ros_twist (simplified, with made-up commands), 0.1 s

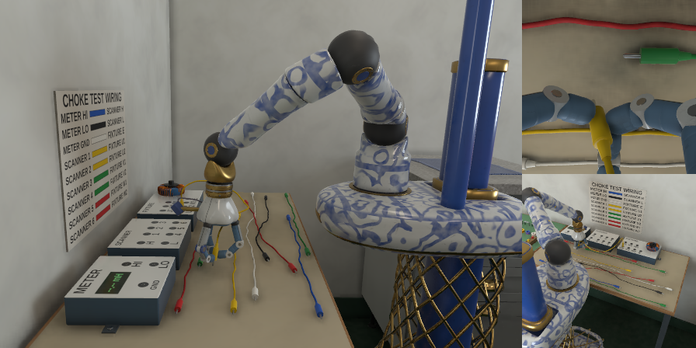R 479 174 830, 3 4 -100, -50 -87 -5, 6, tips 0 -20 130, 6 3 128, -7 4 128. Base. Camera 413 1010 1210, -3 -98 -21, -100 3 3

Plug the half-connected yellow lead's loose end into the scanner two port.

twist: {linear: {x: -0.002, y: 0.003, z: 0.017}, angular: {x: 0.00, y: 0.00, z: 0.00}}
gripper: {position: 0.005}
thumb: {thumb_x: 0.000, thumb_y: 0.000, thumb_z: 0.000}
index: {index_x: -0.008, index_y: -0.007, index_z: -0.011}
middle: {middle_x: 0.000, middle_y: 0.000, middle_z: 0.000}
cmd_vel: {linear: {x: 0.000, y: 0.000}, angular: {z: 0.00}}
